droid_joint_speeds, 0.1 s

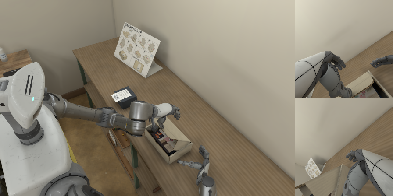R joints 30 54 -47 95 140 -19 12, 631 -150 87, -7 99 -11, 98 4 -20, 104, tips 7 -28 125, 25 130 124, 7 130 123, -11 130 120. L joints 44 8 -48 119 -7 -111 57, 588 -23 240, 27 0 -96, -96 1 -27, 66, tips 12 -10 134, 25 -92 135, 7 -92 135, -11 -93 131. Torso joints 811. Base. Camera 130 -509 1056, 40 59 -70, 83 -56 -1

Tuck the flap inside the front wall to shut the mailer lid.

[0.03, 0.01, -0.05, 0.00, 0.01, 0.01, 0.07, 0.00, 0.000, 0.000, 0.000, 0.000, 0.000, 0.000, 0.000, 0.000, 0.000, 0.000, 0.000, 0.000, 0.00, 0.00, 0.00, 0.00, 0.00, 0.00, 0.00, 0.36, 0.000, 0.000, 0.000, 0.000, 0.000, 0.000, 0.000, 0.000, 0.000, 0.000, 0.000, 0.000, -0.001, 0.000, 0.000, 0.00]
